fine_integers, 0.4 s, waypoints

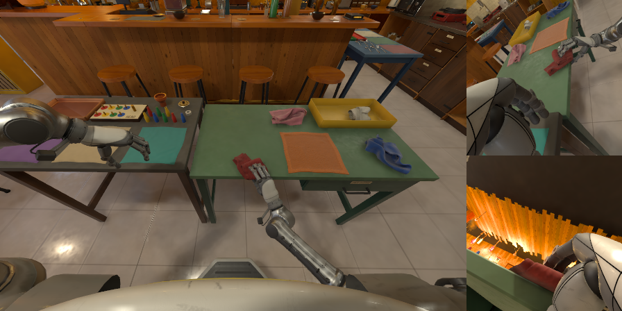R 532 -93 794, 86 41 -30, 27 13 95, 65, tips 12 11 134, 25 92 136, 7 92 135, -11 93 132. L 452 342 1002, 0 1 -100, -50 87 0, 71, tips 12 -8 134, 25 -94 136, 6 -95 135, -12 -95 131. Base. Head 0 50. Camera 130 2 1414, 64 0 -77, 0 -100 0
53236,-9258,79401,11309,18026,13144,6454,1207,1100,13423,2485,9180,13559,655,9169,13518,-1139,9252,13151,45224,34199,100167,-8147,30327,76,7070,1152,-755,13412,2519,-9438,13554,638,-9453,13506,-1153,-9490,13118,0,0,0,-16,8715

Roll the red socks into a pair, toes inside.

53033,-9274,77387,11212,17846,13284,5550,1206,991,13421,2480,9141,13559,649,9120,13523,-1136,9264,13152,45045,34159,100286,-8142,30316,74,7148,1133,-769,13412,2505,-9487,13555,582,-9491,13533,-1150,-9507,13119,-37,1,-8,-11,8715
